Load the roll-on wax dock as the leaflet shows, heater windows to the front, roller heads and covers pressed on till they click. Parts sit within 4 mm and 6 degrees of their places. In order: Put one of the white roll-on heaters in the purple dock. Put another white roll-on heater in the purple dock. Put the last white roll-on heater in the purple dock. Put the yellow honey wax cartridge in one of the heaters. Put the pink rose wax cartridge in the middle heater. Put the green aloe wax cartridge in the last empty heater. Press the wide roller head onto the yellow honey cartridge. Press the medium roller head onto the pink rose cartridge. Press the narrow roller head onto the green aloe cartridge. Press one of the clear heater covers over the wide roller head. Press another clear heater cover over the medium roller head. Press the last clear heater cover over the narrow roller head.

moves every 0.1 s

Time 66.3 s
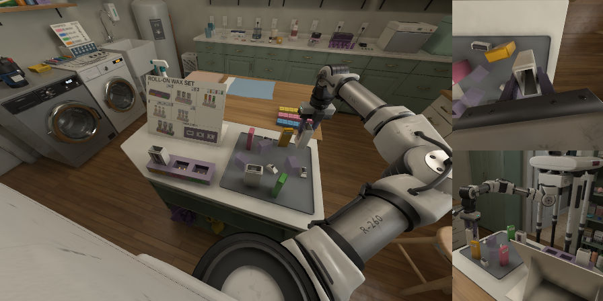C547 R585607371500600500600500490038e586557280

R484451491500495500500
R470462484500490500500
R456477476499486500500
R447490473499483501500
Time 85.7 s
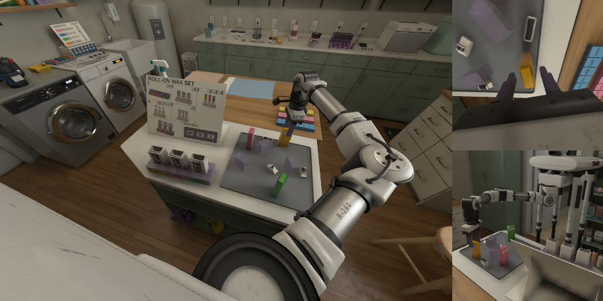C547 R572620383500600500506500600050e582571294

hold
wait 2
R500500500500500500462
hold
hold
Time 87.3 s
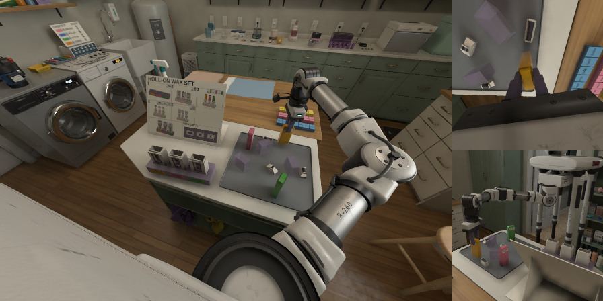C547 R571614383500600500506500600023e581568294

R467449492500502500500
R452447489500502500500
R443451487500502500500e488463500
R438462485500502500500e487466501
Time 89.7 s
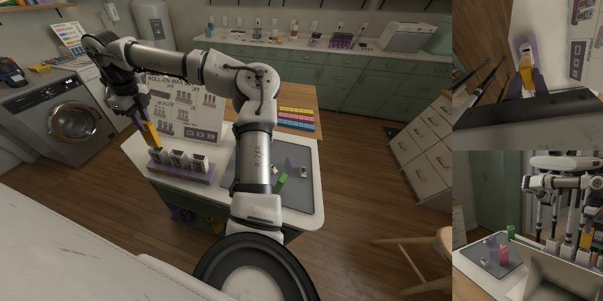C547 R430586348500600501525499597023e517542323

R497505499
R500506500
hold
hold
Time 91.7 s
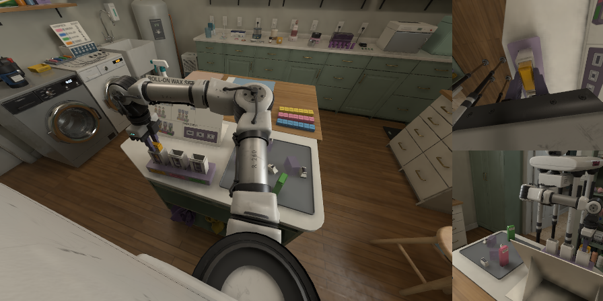C547 R430612348501600499523501597023e518553328

hold
R500501500500500500523
hold
hold
hold
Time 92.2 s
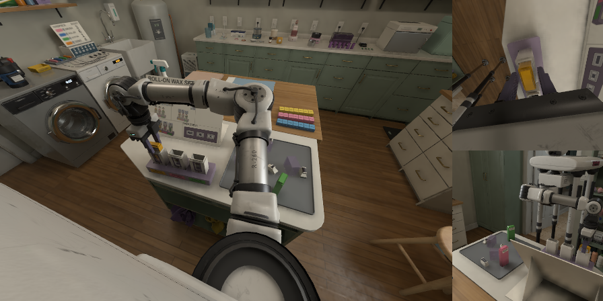C547 R430612348501600499523501597046e518553328

hold
hold
R500499500
R500495500
R500489500
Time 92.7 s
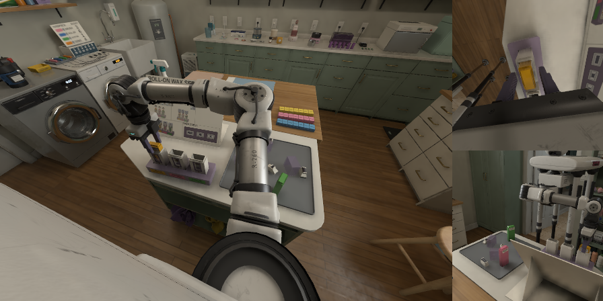C547 R430611348501600499523501597046e518553328

R500480500
R502474500500499500500
R511478503501496500500
R523488507500491500500
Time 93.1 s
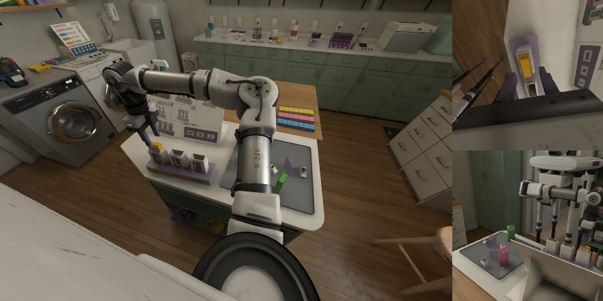C547 R433602349501600500519500598046e519549326

R539496512500484500500
R551499516500478500500
R558500518500475500500
R560500518499474500500
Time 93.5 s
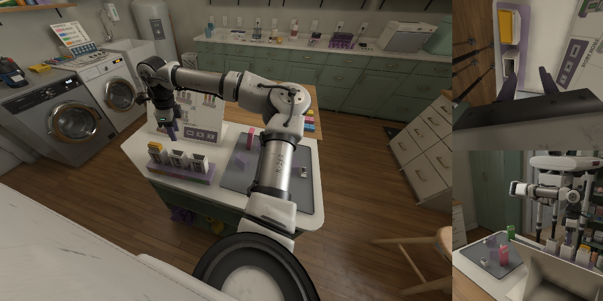C547 R455601356500600500487500599046e536551323

R560500518499474499500
R560501518499474499500
R560500518500474500500
R561500519500474500500
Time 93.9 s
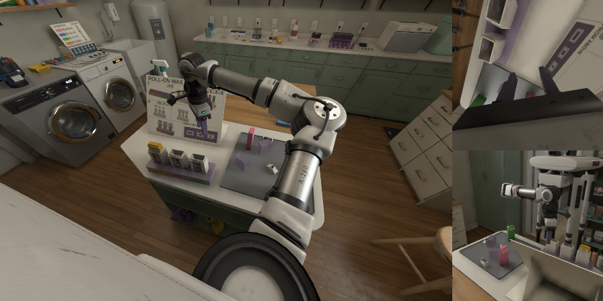C547 R477601363500600500455500589046e553556316

R561500518499474499500
R560500518499474499500
R560500518500474500500e525504481
R561501519500475500500e522497480
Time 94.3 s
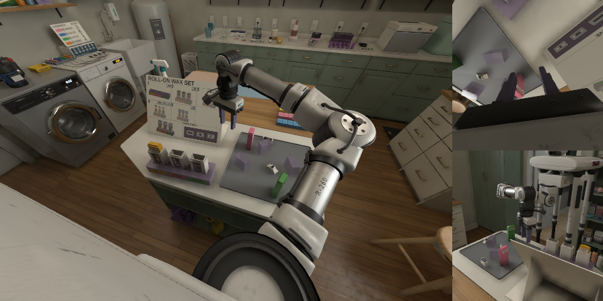C547 R505601372500600500422500563046e566559309

R560503518500475499500e518498483
R556507517500476499500e515505487
R545516514500480500500
R533523510500486500500
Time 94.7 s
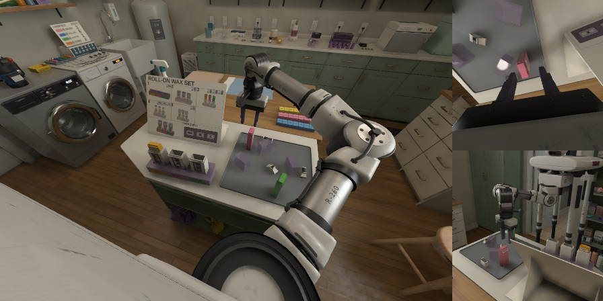C547 R527606379500600500407500536046e572562303

R517520505500492499500
R506512501
R500505500
R500502500500500500500
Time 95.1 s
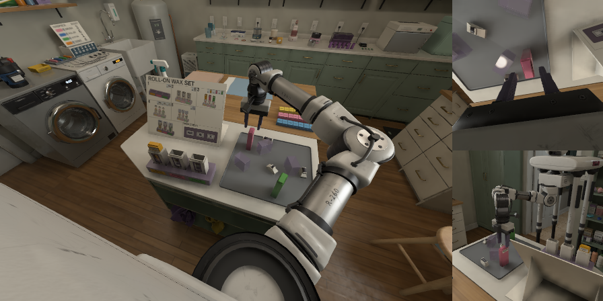C547 R530611380501600500405501532046e574565302

hold
hold
R499505500
R499512500
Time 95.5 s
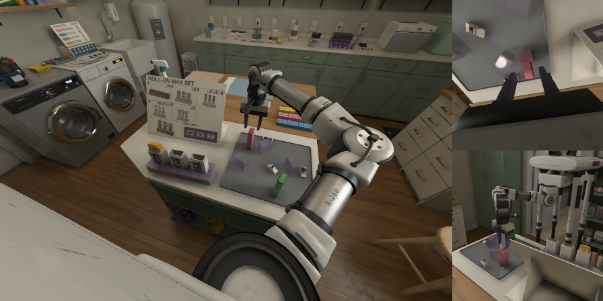C547 R529612380500600500405500532046e574565302

R499518500500499500500
R500520499
R500517499
R500512500
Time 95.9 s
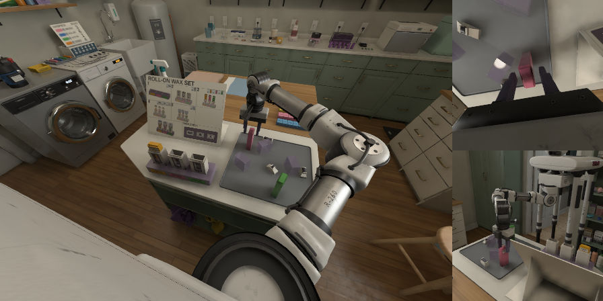C547 R529620380500600500405500531046e575569302

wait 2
R500500500
hold
R500500500500500500466
hold
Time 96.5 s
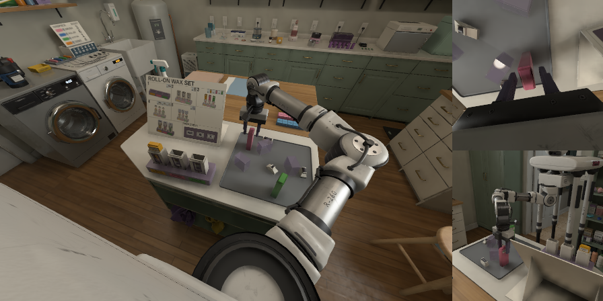C547 R529621380500600500405500531046e575570302

hold
hold
hold
hold
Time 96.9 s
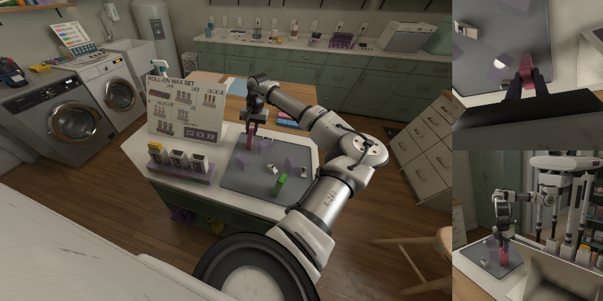C547 R529620380500600500405500531023e575570302

R499500500
R495497498500503500500
R488493494500507500500
R472482488501515500500
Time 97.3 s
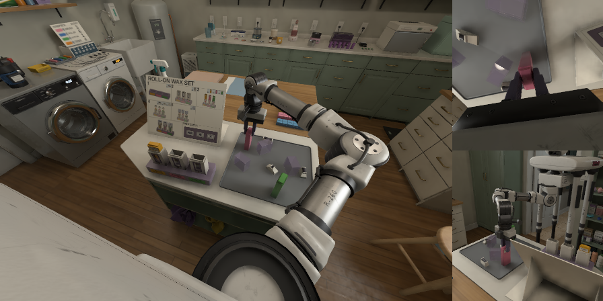C547 R526619378500600500407500538023e575569302

R456472481501523501500
R445465475500530501500
R441463472500533500500
R438462472500534500500
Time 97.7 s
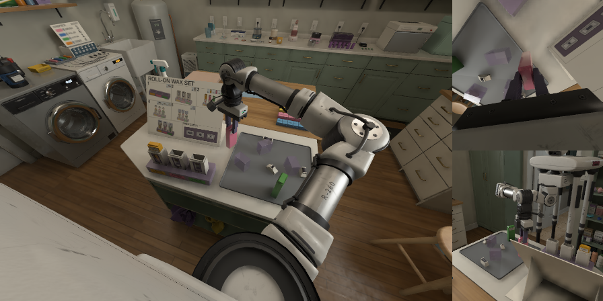C547 R506606369500600501428500569023e570559305

R438461472500534501500
R438462472500534501500
R438465472500534501500
R437473472500534500500e463478515
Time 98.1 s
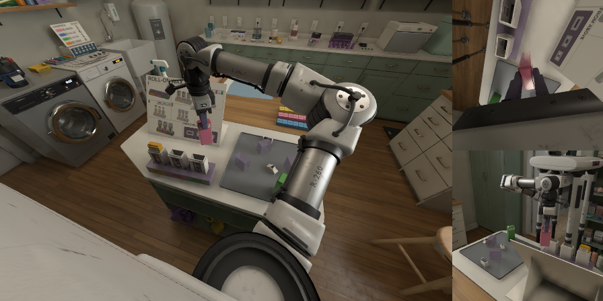C547 R480591357500600500469500595023e557546310

R439482472500534500500e462489518
R443492474500532501500e463499520
R449499477500529501500e466499516
R464503484500520501500e475497510
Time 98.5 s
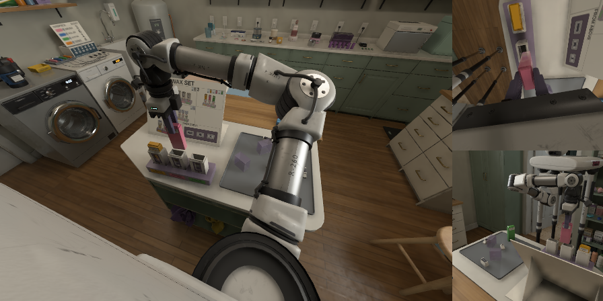C547 R456586345500600500515500599023e541543317

R480504491500512500500e487497504
R493504496
R499503499
hold
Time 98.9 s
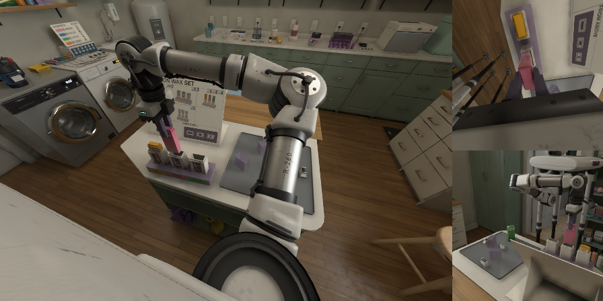C547 R451588343500600500525500597023e537542319

R500500501
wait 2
R502504500500499501500
R504508500
R504509501499499501500
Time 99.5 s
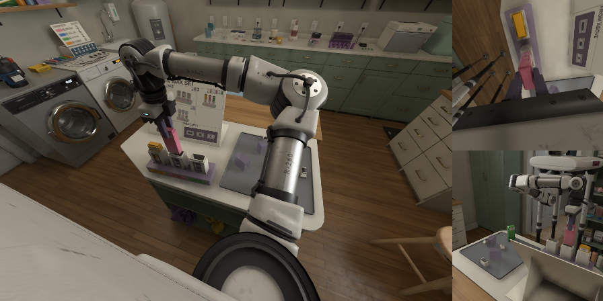C547 R452590343499600500524500597023e539543319

R502509500
R500511500500500500500
R500514500
R500521500
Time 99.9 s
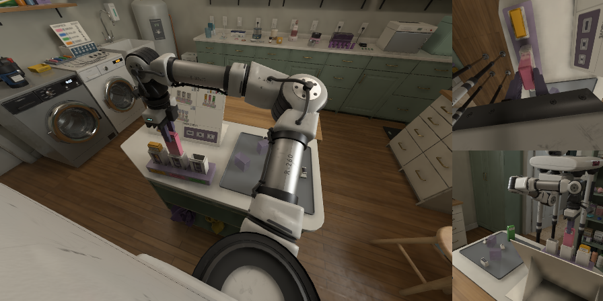C547 R452595343499600500524501597023e540546319

R500528500
R500531500
R500529500
R500523500
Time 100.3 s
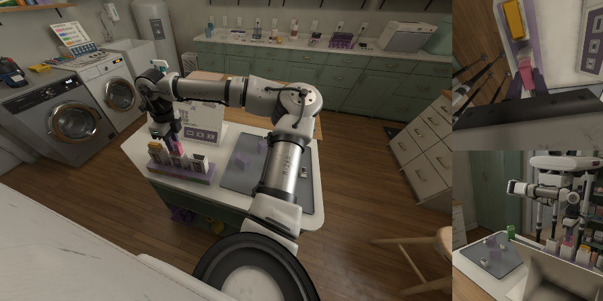C547 R452607343499600499524501597023e541551321

R500517500
R500511500
R500506500
hold
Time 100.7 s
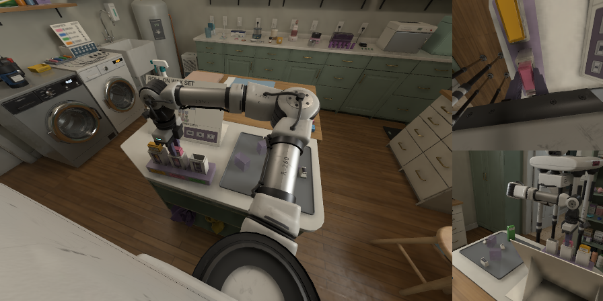C547 R452612343499600500524501597023e541553322

hold
R500500500
hold
hold
hold
R500500500500500500523
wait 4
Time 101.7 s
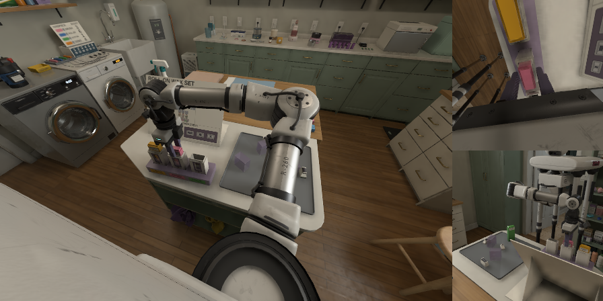C547 R452612343499600500524501597043e541553322

hold
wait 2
R500499500
R500495500
R502487500500499500500
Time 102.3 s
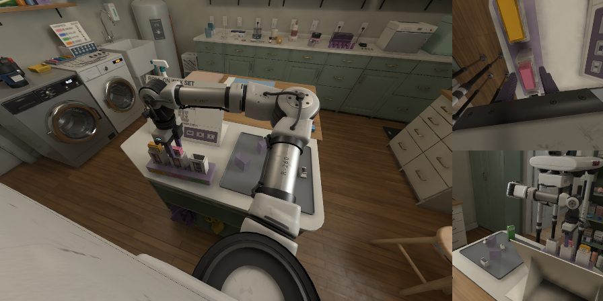C547 R452611343499600500524501597046e541553322

R505474498500498500500
R514468495500495499500
R531472491500490499500
R546482487500484500500
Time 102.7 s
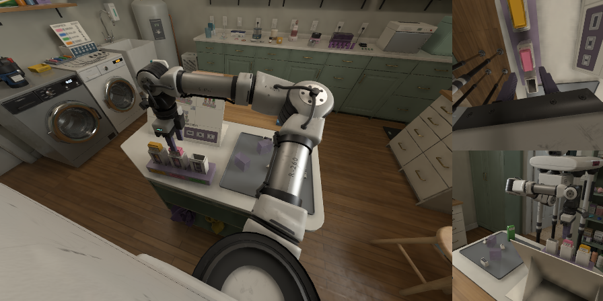C547 R457601342500600500518500598046e546548318

R556492485500481500500
R561498483500479500500
R563501482499479500500
R563501482499478499500
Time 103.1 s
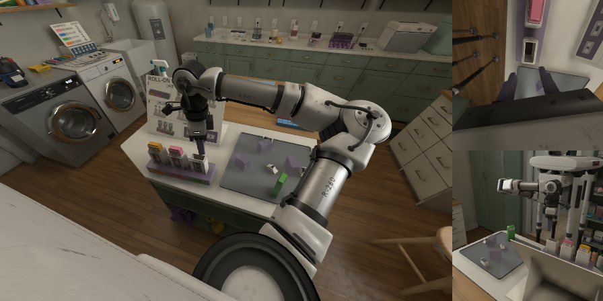C547 R484598335499600501487499599046e568553304

R563501483499478499500e546510451
R563500483499479500500e542501442
R563500482499479500500e537499437
R563501482500478500500e531500434
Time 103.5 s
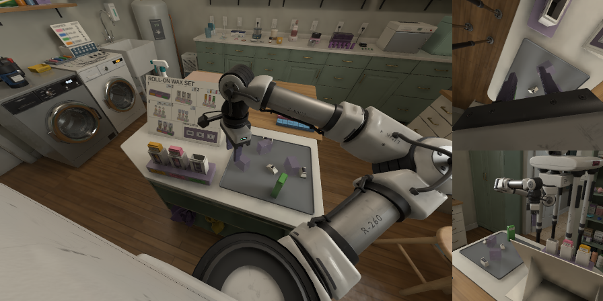C547 R510598328499600501457499590046e586556281

R563501482500478500500e525503434
R563503482499479499500e519502435
R562511483499479499500e513503437
R557520484499481500500e509509444
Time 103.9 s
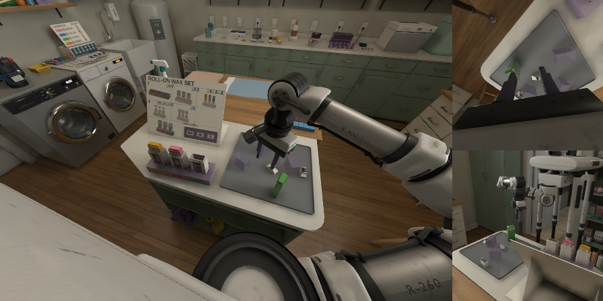C547 R533599321500600501434499575046e595558253

R544528487500485500500e507520459
R529528491500490499500
R515521496500494499500
R505511499
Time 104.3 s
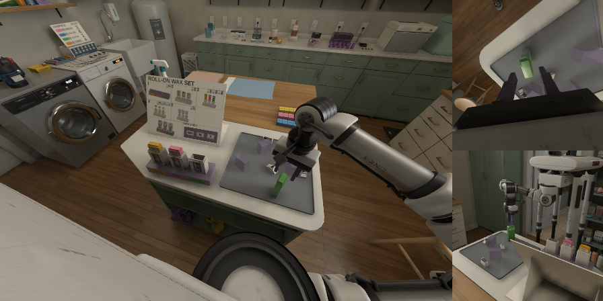C547 R550610316500600500420499560046e597565240

hold
R500501501
hold
hold
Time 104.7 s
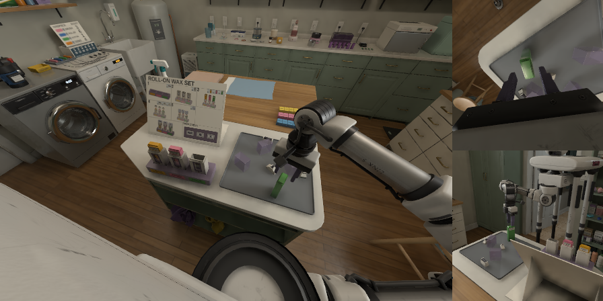C547 R550611317500600500420500560046e597566240

R500505500
R499511499500499500500
R499517499
R499520500500499500500
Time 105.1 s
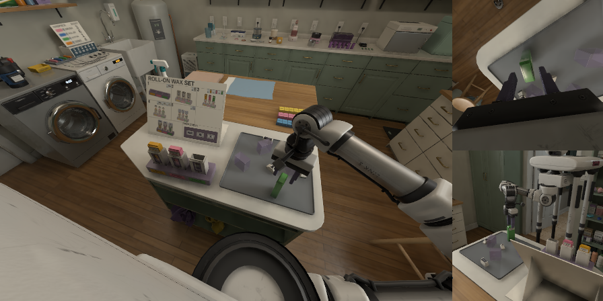C547 R550615316500600500419500559046e598568240

R500517500
R500511500
R500505500
hold
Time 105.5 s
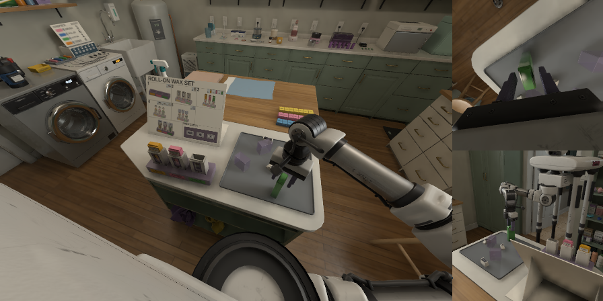C547 R550621317500600500419500559046e598571240

hold
R500500500500500500466
hold
hold
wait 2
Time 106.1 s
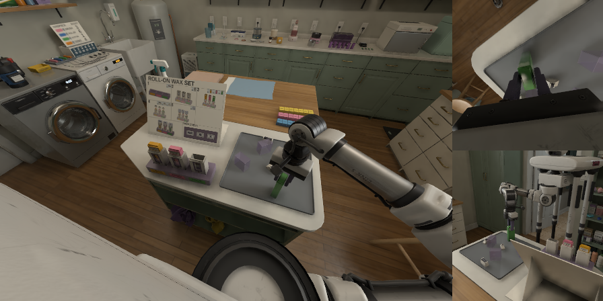C547 R550621317500600500419500559024e598571240

hold
R499499500
R496497501500502500500
R489493503500505500500
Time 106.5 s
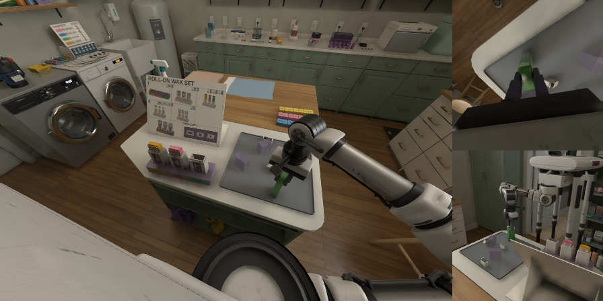C547 R549620317500600500420500560023e598570241

R474484508500511500500
R459473513500518500500
R447466516500524500500
R440463518500527500500
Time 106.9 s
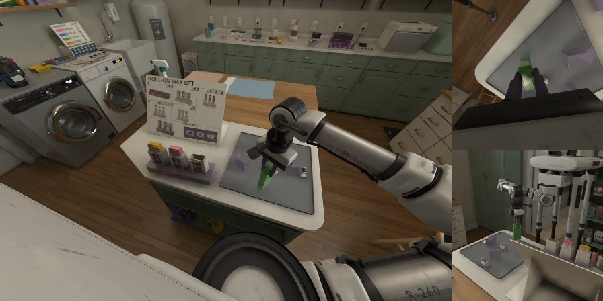C547 R537612320500600500433500574023e595560255

R438461518500527500500
R438461518501527500500e470466555
R438463518501528500500e468482559
R438465518500528501500e463485558
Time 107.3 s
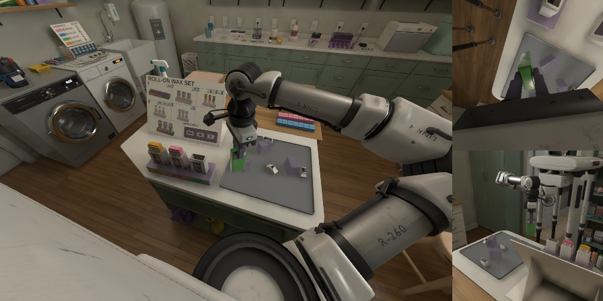C547 R508595328500600500472500596023e583546279

R438473518500528501500e459488555
R439482517501528500500e456496554
R444492516501526500500e458499546
R452498514501522500500e463504538
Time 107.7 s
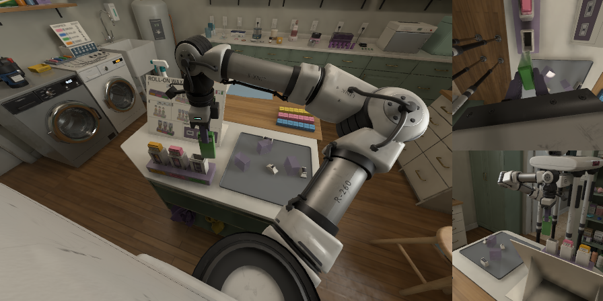C547 R485586334500600500507500600023e565543302

R468502509501515500500e474505525
R484505505500508500500
R495505503
hold
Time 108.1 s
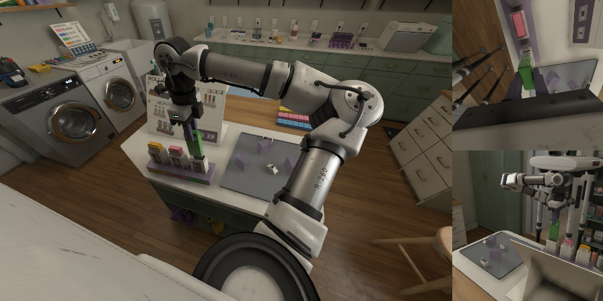C547 R473587338500600500525500597023e557544309

R500501500
hold
hold
R502505499500500501500
R503509499500499501500
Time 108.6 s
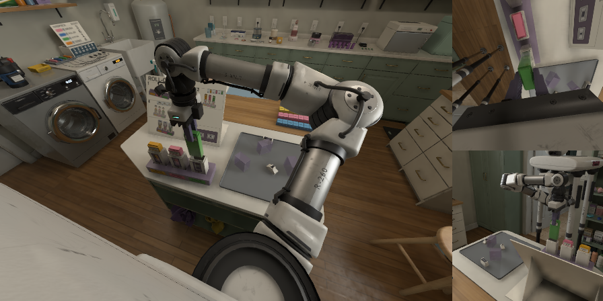C547 R473588338500600500525500597023e558545308

R503510499500499501500
R501509499
R500511500
R500515501
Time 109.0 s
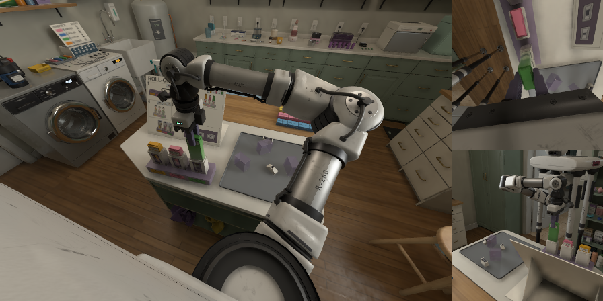C547 R474593338499600500524500597023e560547309

R500521500
R500527500
R500530500
R500530500
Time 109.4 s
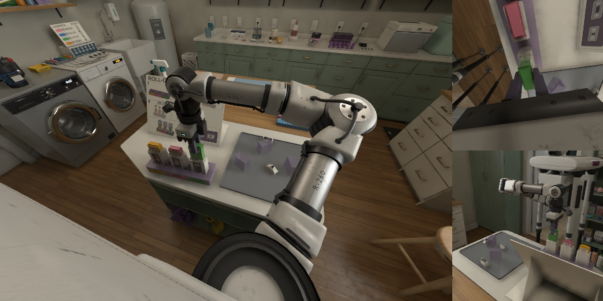C547 R474604338499600500524500597023e561552310

R500524499
R500517500
R500510500
R500506500
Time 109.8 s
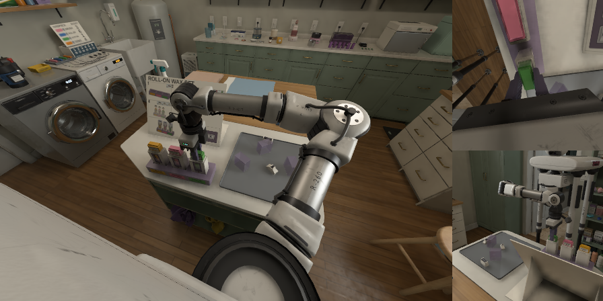C547 R474612338499600500524500597023e561555311

hold
hold
R500500500
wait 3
R500500500500500500512
hold
hold
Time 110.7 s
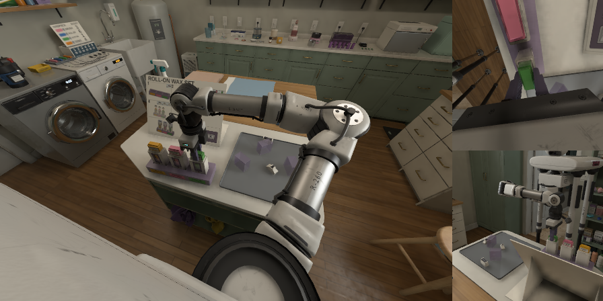C547 R474612338499600500524500597023e561555311

hold
hold
hold
R500499500
R500495500
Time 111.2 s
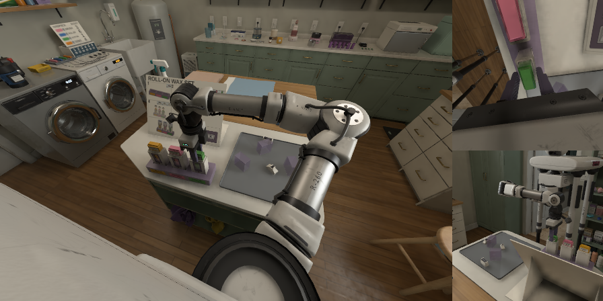C547 R474612338499600500524500597035e561555311

R501487500
R501477500
R505473503500500499500
R514480509500501499500
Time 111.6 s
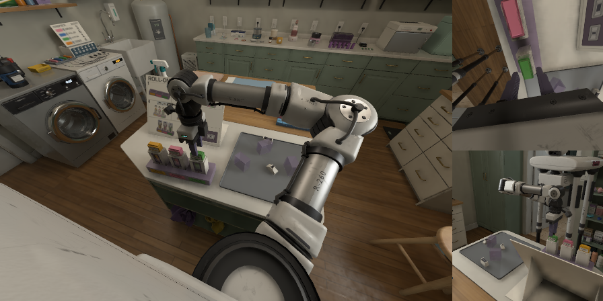C547 R475604338499600500524500597035e561551309

R527490517500503499500
R541498526500504500500
R550500532500504500500
R555500534500505500500
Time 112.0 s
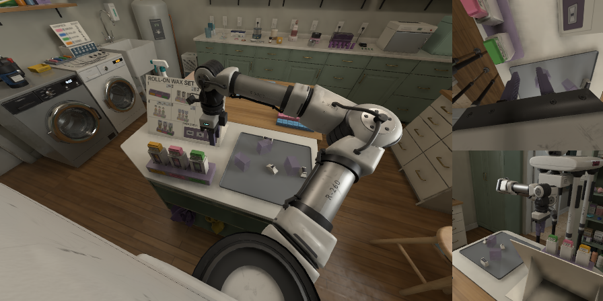C547 R493601350499600500530500595035e569553303

R555500534500505499500
R555500534500505499500
R555500535500505499500
R556500535501505500500
